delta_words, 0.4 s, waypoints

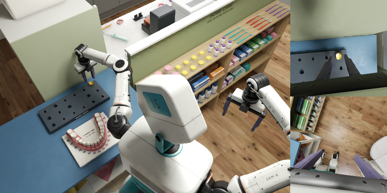R 389 942 579, 0 100 0, 79 0 -61, 128. L -401 1145 1038, -6 99 8, 76 -1 66, 45. Base. Camera 1235, -3 79 61, 100 4 0

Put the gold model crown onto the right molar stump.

R right 0 L down 45 near 1 cw 2 B500500500
